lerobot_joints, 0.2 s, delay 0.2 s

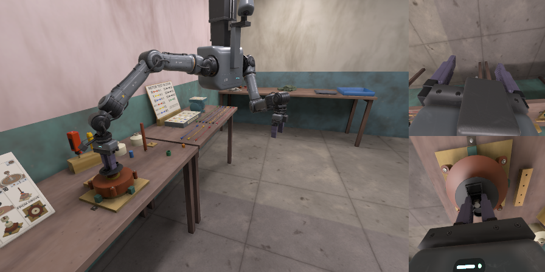R joints -5 102 -80 54 -8 48 -29, 68 -871 940, 0 0 -100, -90 -43 0, 22. L joints 24 -10 -40 89 19 -115 27, 461 -44 949, 0 0 -100, 7 -100 0, 94. Torso joints 487. Base. Camera 890 -1097 1374, -65 66 -38, 72 70 -3
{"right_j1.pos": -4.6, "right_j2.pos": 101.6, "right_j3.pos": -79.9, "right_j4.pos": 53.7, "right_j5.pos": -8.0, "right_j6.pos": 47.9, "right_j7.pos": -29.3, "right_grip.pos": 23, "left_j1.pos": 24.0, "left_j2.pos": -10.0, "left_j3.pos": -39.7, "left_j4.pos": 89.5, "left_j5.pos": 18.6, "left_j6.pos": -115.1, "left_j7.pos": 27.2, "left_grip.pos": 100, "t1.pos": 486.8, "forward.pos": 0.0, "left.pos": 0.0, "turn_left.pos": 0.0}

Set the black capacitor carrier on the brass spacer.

{"right_j1.pos": -4.7, "right_j2.pos": 101.6, "right_j3.pos": -79.8, "right_j4.pos": 53.7, "right_j5.pos": -8.1, "right_j6.pos": 47.9, "right_j7.pos": -29.3, "right_grip.pos": 37, "left_j1.pos": 24.0, "left_j2.pos": -10.0, "left_j3.pos": -39.7, "left_j4.pos": 89.5, "left_j5.pos": 18.6, "left_j6.pos": -115.1, "left_j7.pos": 27.2, "left_grip.pos": 100, "t1.pos": 486.7, "forward.pos": -0.1, "left.pos": 0.0, "turn_left.pos": 0.0}
